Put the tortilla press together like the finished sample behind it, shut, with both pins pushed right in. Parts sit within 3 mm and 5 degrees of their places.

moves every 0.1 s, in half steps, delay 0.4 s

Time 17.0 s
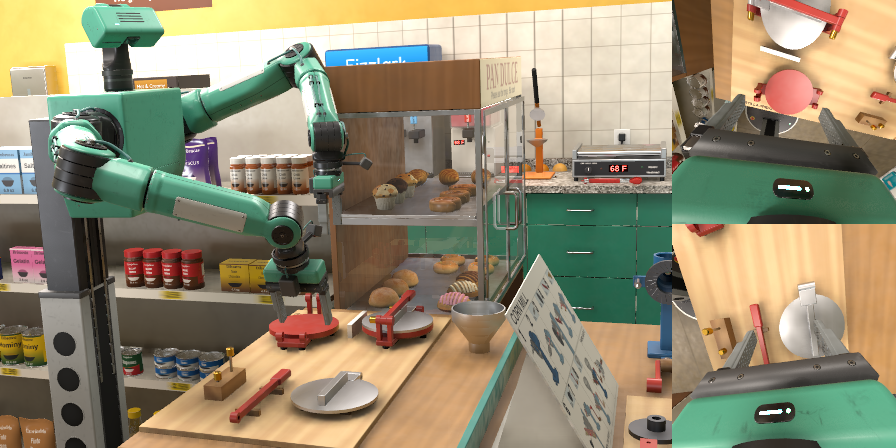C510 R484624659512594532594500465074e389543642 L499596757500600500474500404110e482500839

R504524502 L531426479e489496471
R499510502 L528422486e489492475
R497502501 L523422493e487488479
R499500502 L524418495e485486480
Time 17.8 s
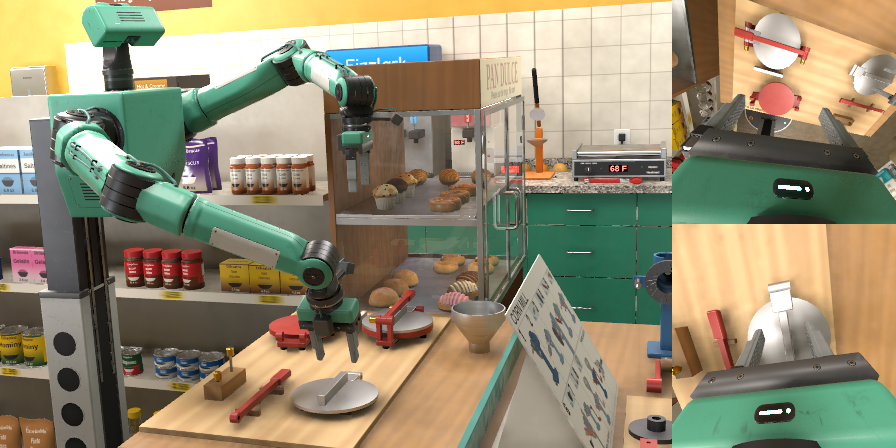C510 R498642656512594532594500465060e405553650 L516569743500600500474500403110e478497827

L511456500
L504476502
hold
hold
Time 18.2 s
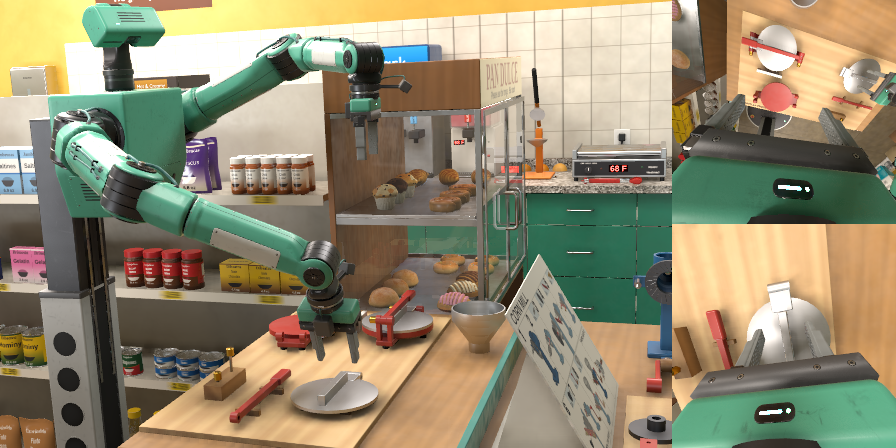C510 R498642656512594532594500465060e406554651 L521551741500600500474500403110e475494823

hold
hold
Le496502489
R497498503 L495498506
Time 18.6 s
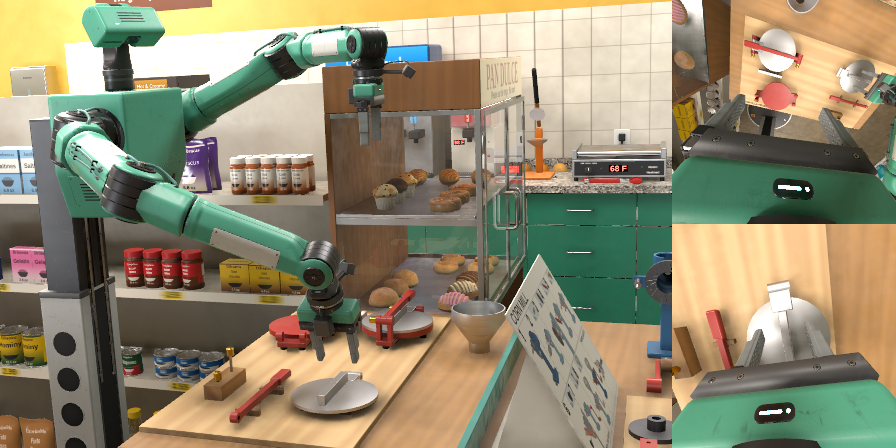C510 R498642656512594532594500465060e406554651 L523545741500600500474500404110e474493821

L495496506
hold
hold
hold
R497514501500500500484
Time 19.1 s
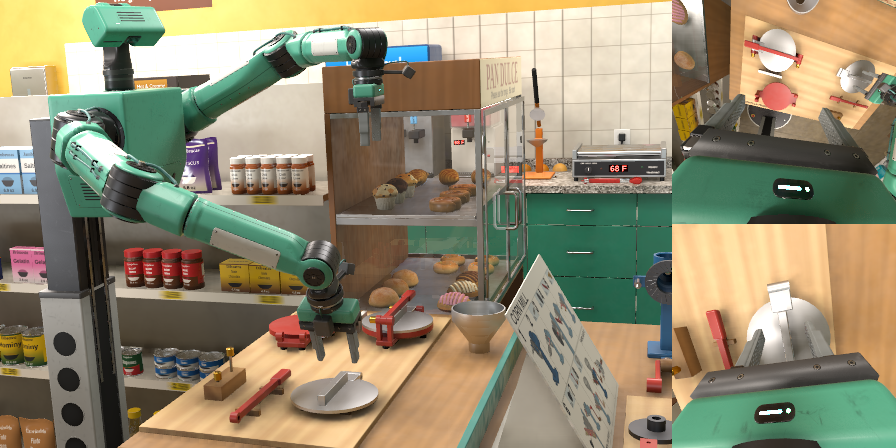C510 R498642656512594532594500465060e405554651 L522545741500600500474500403110e473492822

R496532498498500499472
R495538498
R496532498
R496528500
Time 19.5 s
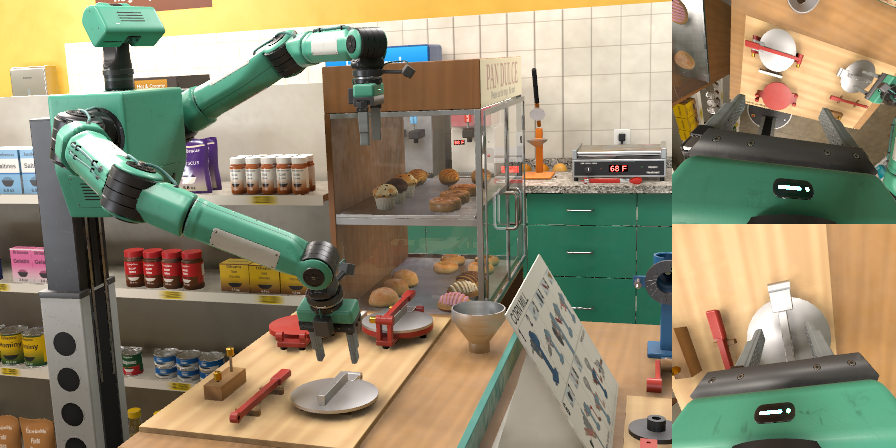C510 R498643656512594532594500465060e405554651 L522545741500600500474500403110e473492822

R497522503
R497512503
hold
hold
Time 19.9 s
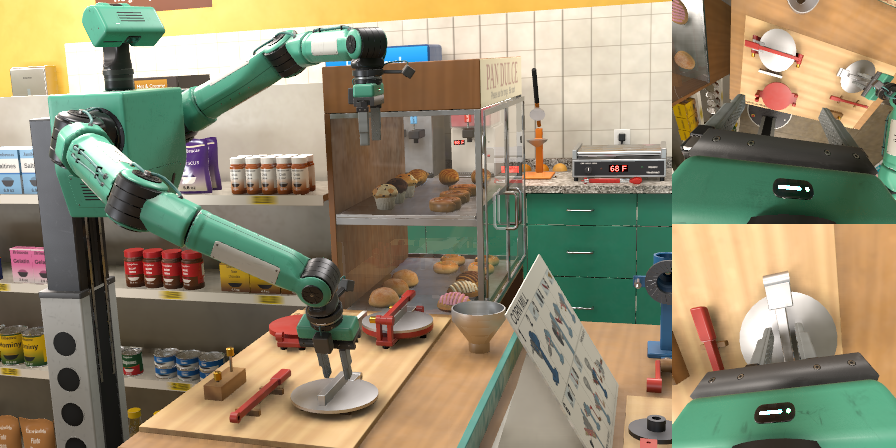C510 R497651655512594532594500465032e407558652 L522545741500600500474500403110e473492822

R499496502500498500468
hold
hold
R497498503
hold
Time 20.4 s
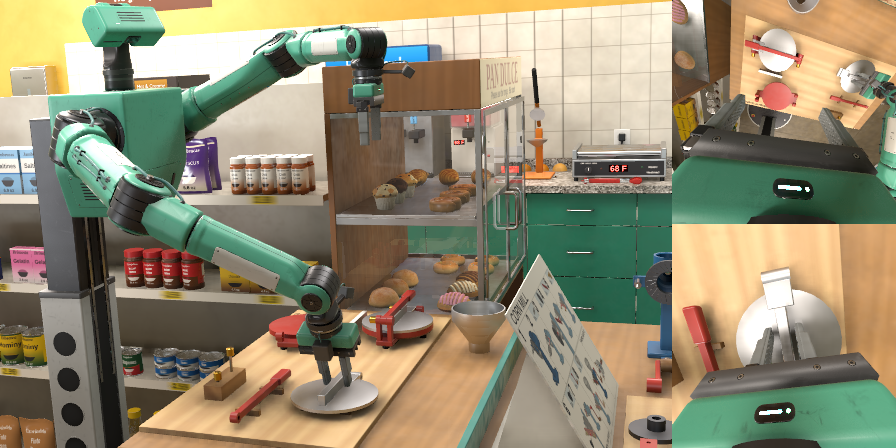C510 R497654655512594532594500465032e408560653 L522545741500600500474500403110e473492822

hold
R497474503
R498450505500504500500
R501432522498520499500
R496428542498536499500
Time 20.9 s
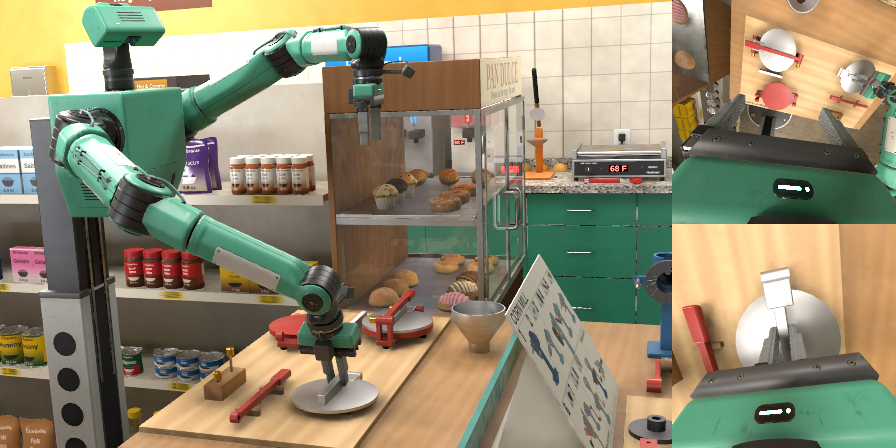C510 R497654654512594532594500465016e408560654 L522545741500600500474500403110e473492822

R495446559501548498500e475458478
R494472567501558498500e489468486
R495486570500562500500e494472493
R496486568502562501500e503474499
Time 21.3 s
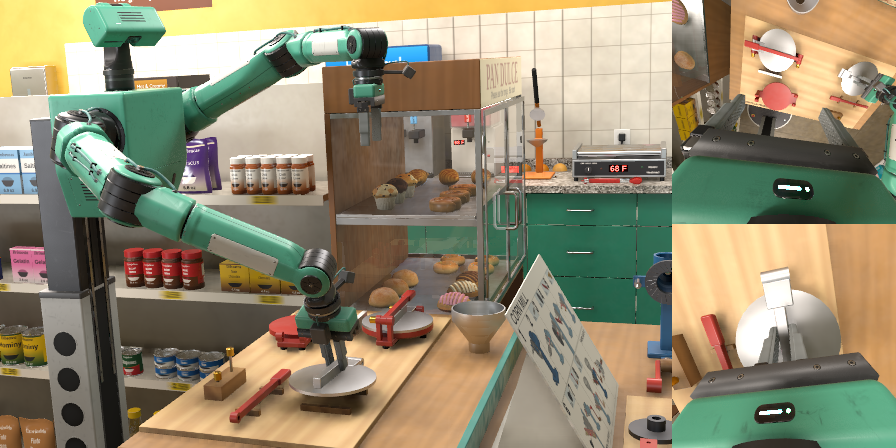C510 R497645657515594530589500455016e404555650 L523545741500600500474500403110e473492822

R496484568502562501500e514476504
R493484569500562500500e523478508
R490486572500564500500e527484512
R490484570502564501500e534496517
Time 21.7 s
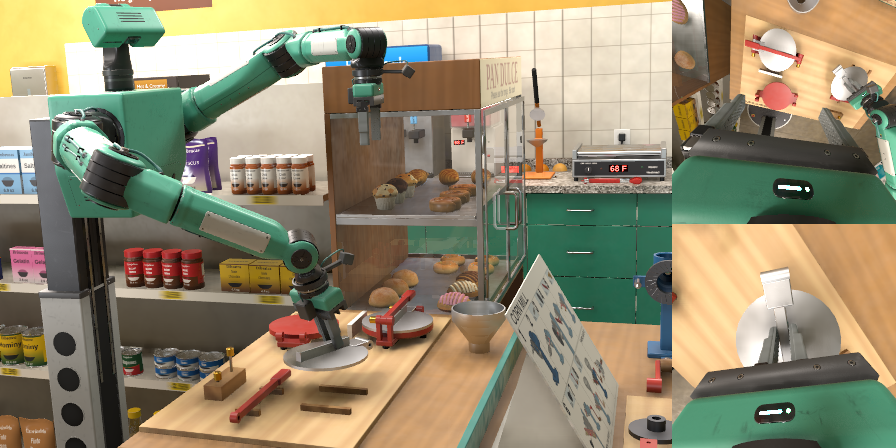C510 R496640672527594520561499421016e399546646 L522545741500600500474500403110e473492822

R489486568502564501500e537500519
R489488568500562500500
R489486568500562500500
R489486569501564498500
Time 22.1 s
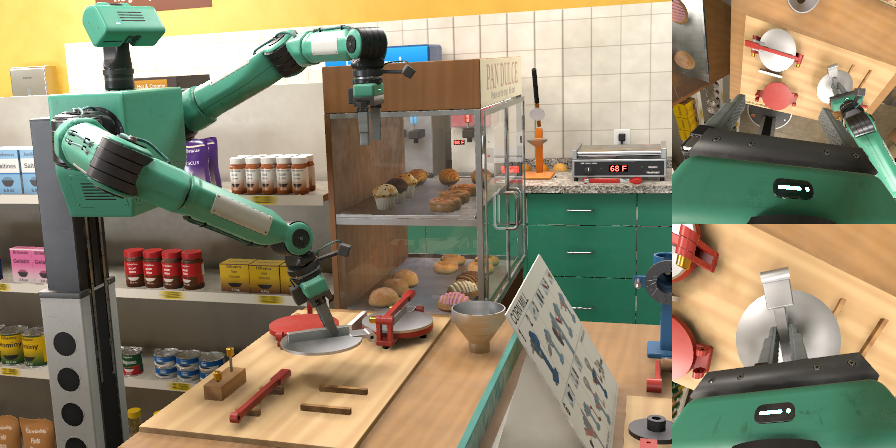C510 R495637686533594506517500402016e402541647 L523545741500600500474500403110e473492822

R487488569501564498500
R486486570502564501500e560516547
R486486570502562501500e562512552
R488488571500564500500e560518556
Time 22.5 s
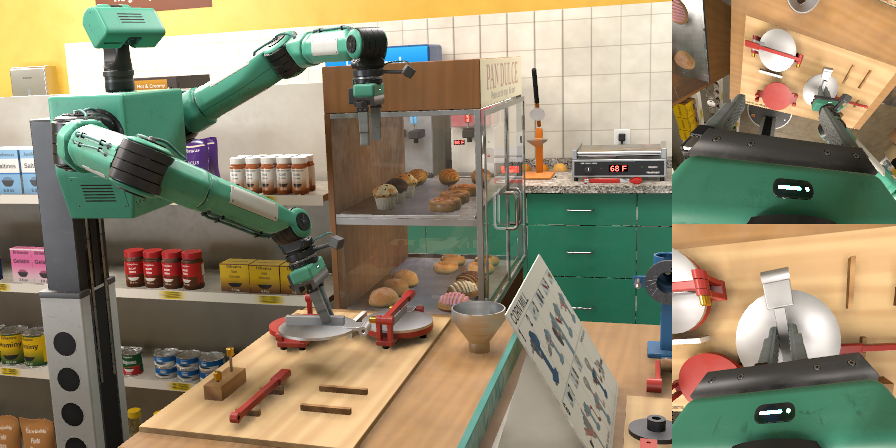C510 R493636701532594489469500405016e410542652 L523545741500600500474500403110e473493822

R486488570500564500500e554524555
R485486572501562498500e553522559
R485486572501562498500e548524559
R485486572502562501500e544524559
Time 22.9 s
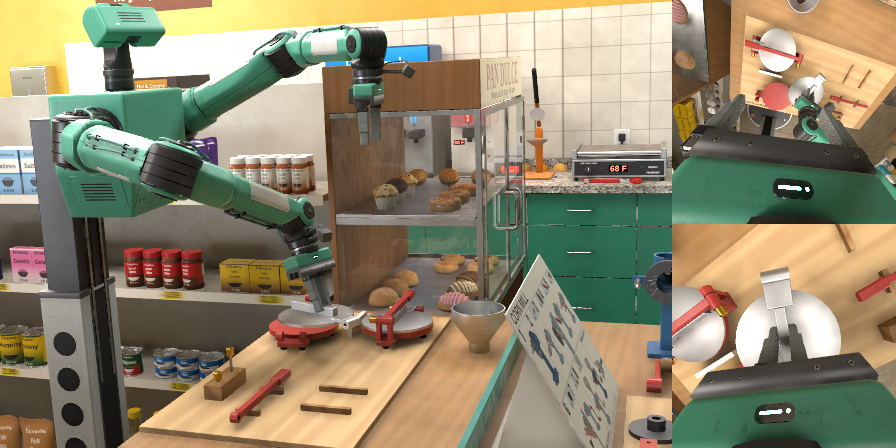C510 R490634716523594475428500431016e422546661 L523545741500600500474500403110e473492822

R484488574502564501500e539526559
R486490570501560498500e535528559
R485500563500554500500e528528554
R488508552500542500500e520526544
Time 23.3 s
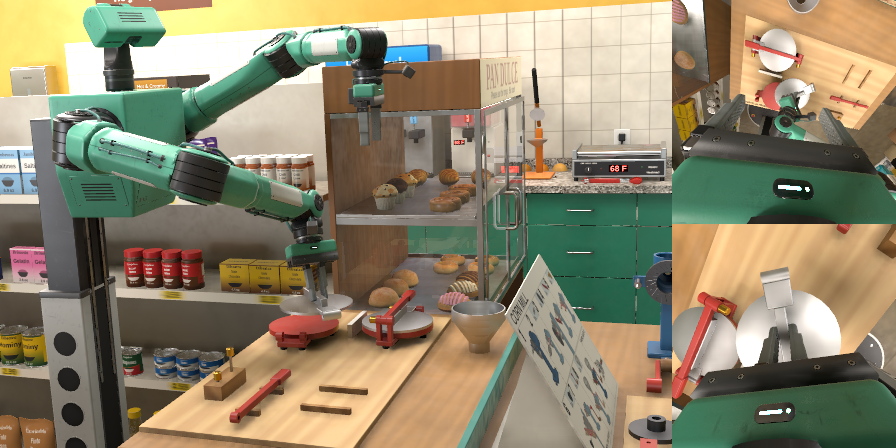C510 R487632731509594467404500473016e433551673 L523545741500600500474500403110e473492822

R493512530501524498500e510520526
R497514512501508498500e503514512
R497508503e500508504
R497502503e501502503
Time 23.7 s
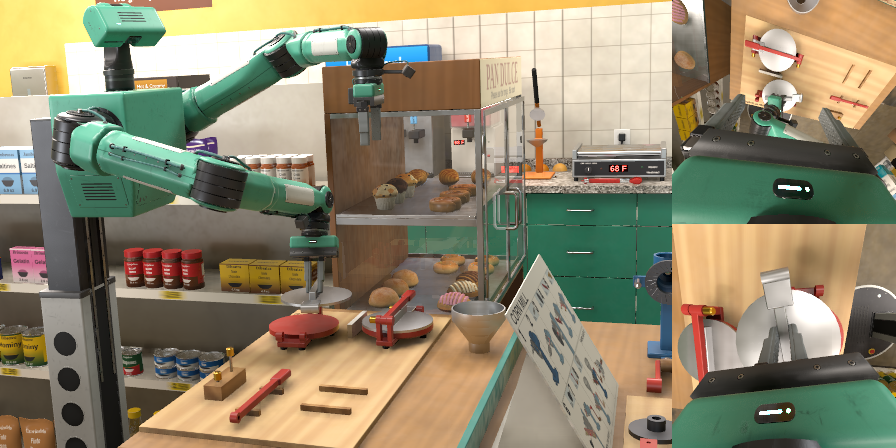C510 R485632745493594466401499517016e441557686 L523545741500600500474500403110e473492822

hold
R499496502500502500500
hold
hold
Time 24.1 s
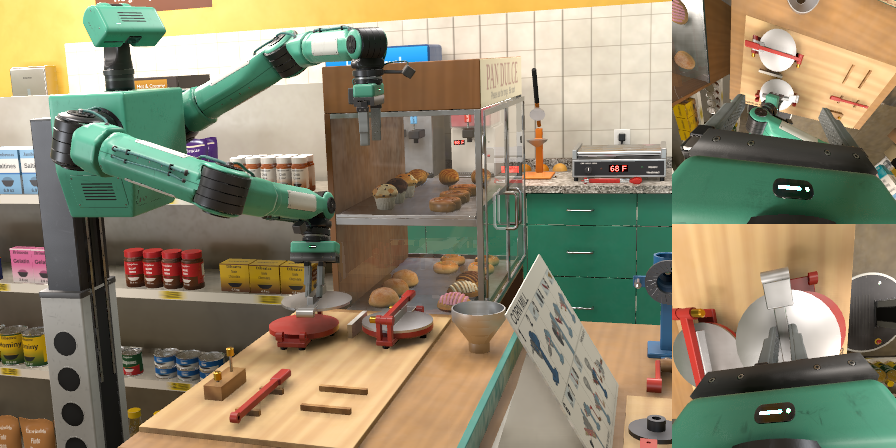C510 R484636748492594467403500524016e442560689 L523545741500600500474500403110e473492822

hold
hold
hold
R497494501
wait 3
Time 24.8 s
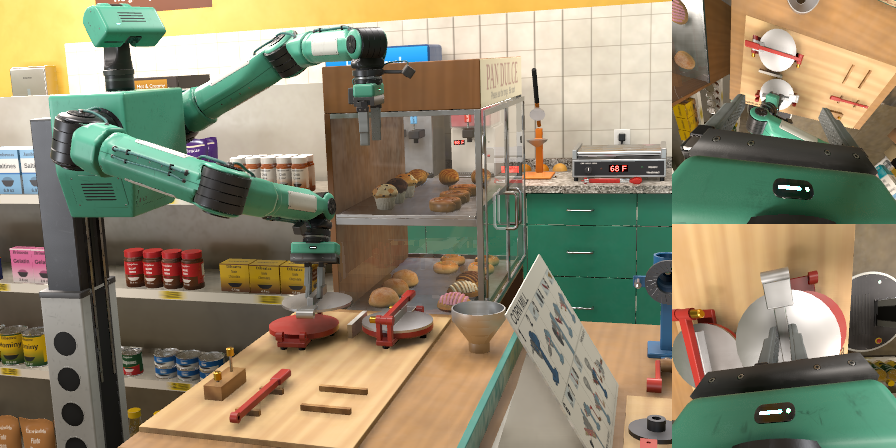C510 R484636748491594467403500524016e442560689 L523545741500600500474500403110e473492822

R480500506
R463508510501500498500
R457514509
R462514507498500499500
R476514505
R489510504
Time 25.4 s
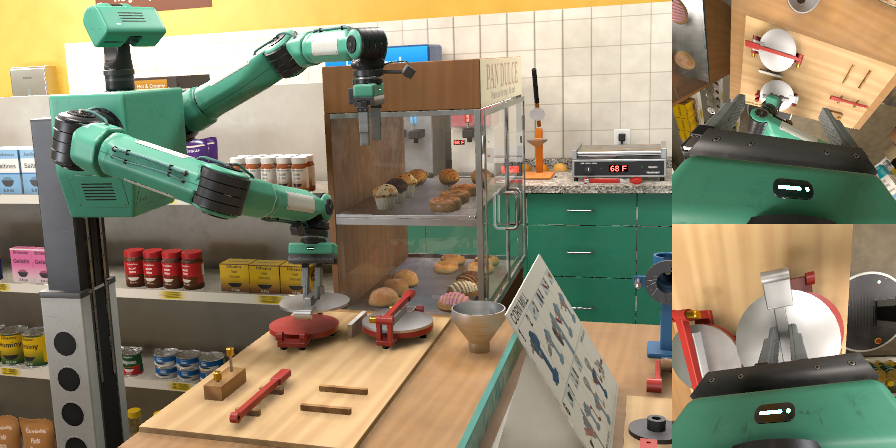C510 R481637748492594467403500524016e441561689 L523545741500600500474500403110e473492822

R497504503
R499500502
hold
hold
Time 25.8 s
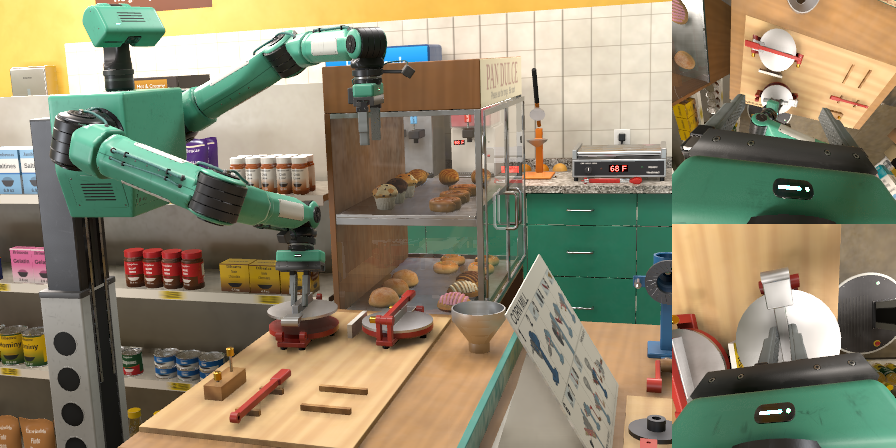C510 R475641749492594466403501524016e440564687 L522545741500600500474500403110e473492822

hold
hold
hold
R498500504
R498504504501500498500
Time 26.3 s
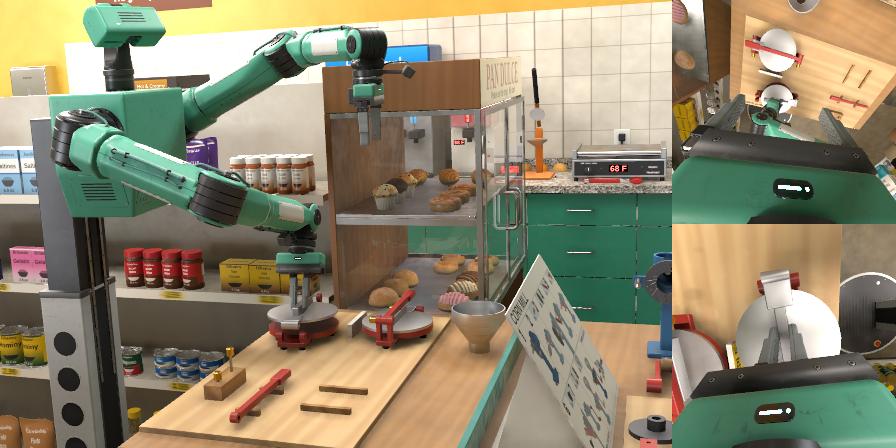C510 R475642749492594466403500524016e440564688 L522545741500600500474500403110e473492822

R498508504
R498510504
R498512504
R498512504
R497510503
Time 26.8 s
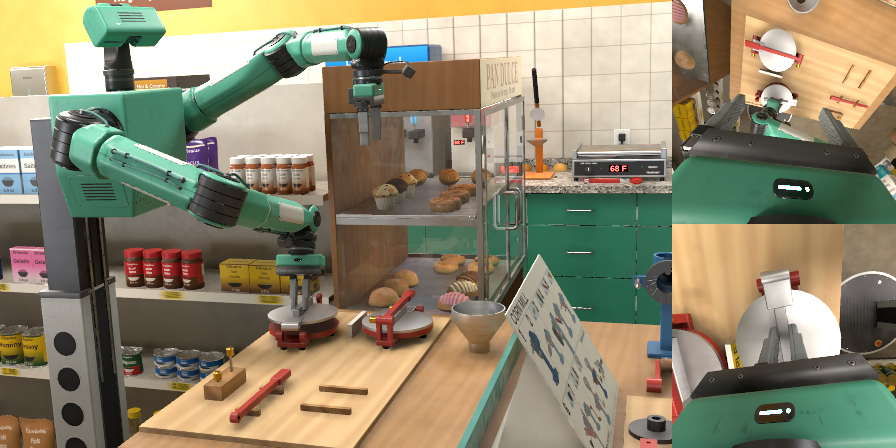C510 R475644749493594466403501524016e439565688 L523545741500600500474500403110e473492822

R497506503
R499502502
R499500502
hold
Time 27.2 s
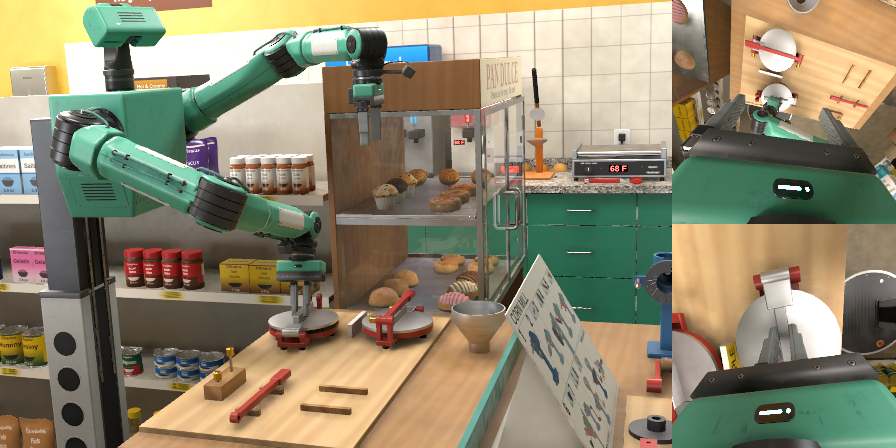C510 R475647749493594467403501524016e439567689 L523545741500600500474500403110e473492822

hold
hold
hold
hold
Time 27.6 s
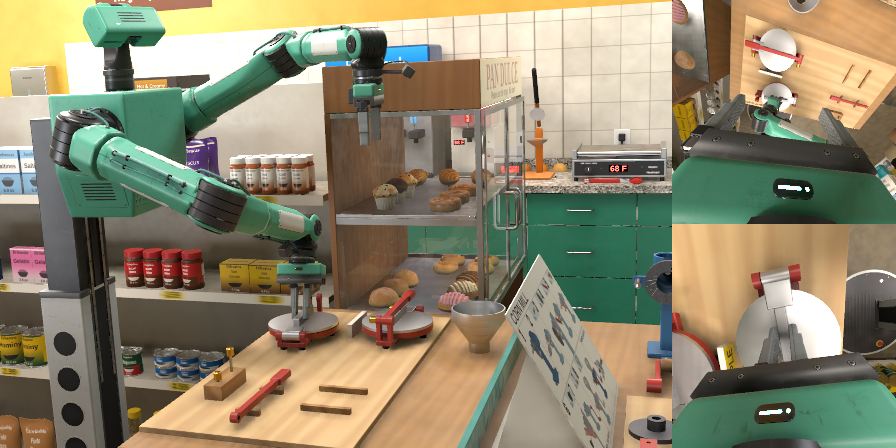C510 R475649749492594467403500524016e439568689 L522545741500600500474500403110e473492822

R497500501498500499518
hold
hold
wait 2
L497498503
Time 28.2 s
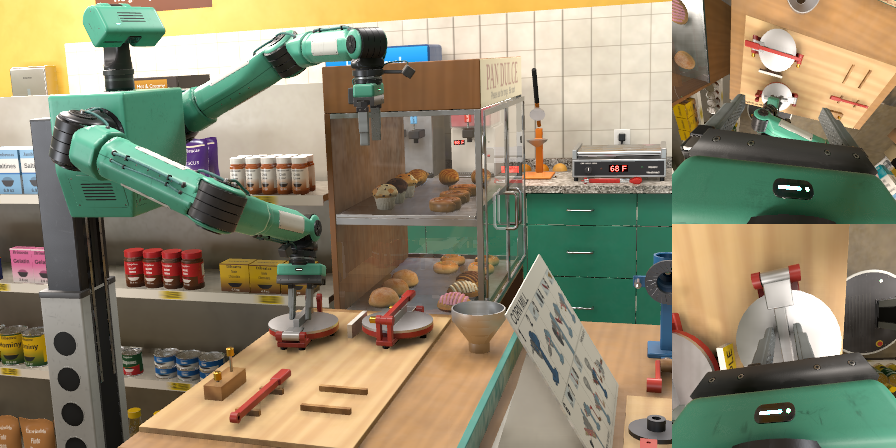C510 R475649749492594467403500524034e439568689 L522545741500600500474500403110e473492822

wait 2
R499476502
R497452497500500500516
R492446470503500499500
R487454441505502498500
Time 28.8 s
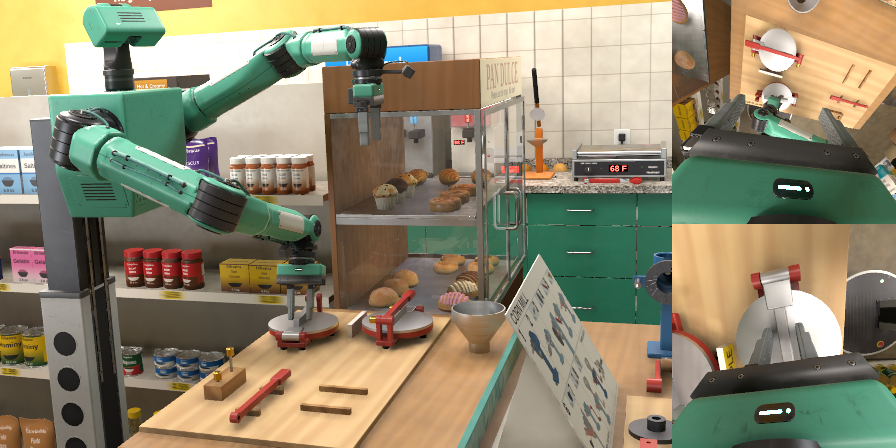C510 R475649749492594467403501524034e439568689 L522545741500600500474500403110e473492822

R481474419507502499500e455472425
R479492405507502499500e442478419
R478500402507504499500e434484422
R480502403508504497500e430484427
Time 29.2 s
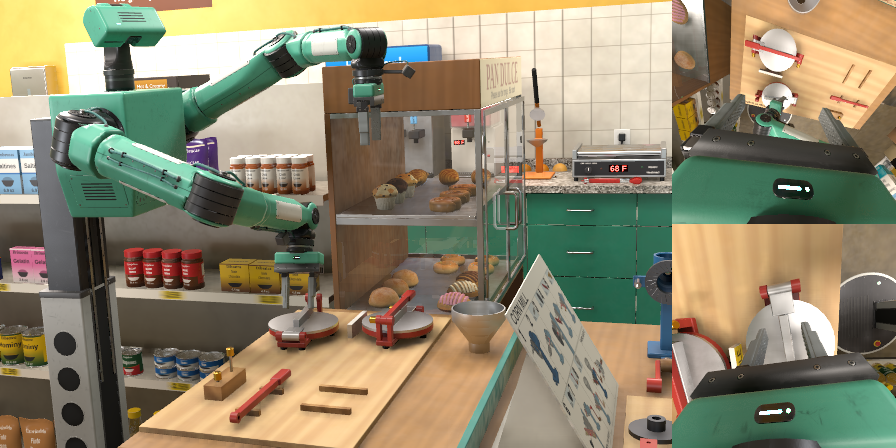C510 R474640745493594468403501524050e438564685 L523545742500600500474500403110e473492822

R480500403508502497500
R479500405507502499500
R480500403507504499500
R479500405510504498500
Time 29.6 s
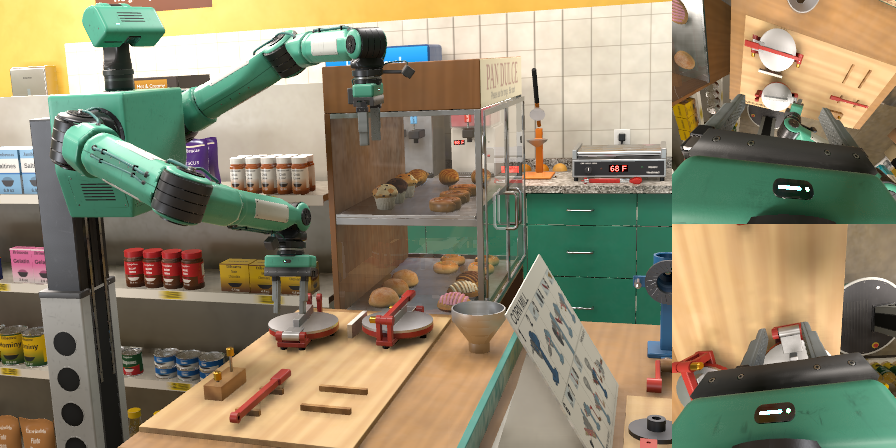C510 R470639724494596474404501527050e425559667 L522545741500600500474500403110e473492822

R477500404508502497500e427478456
R478500402507502499500
R480498403507502499500
R480500403508504497500
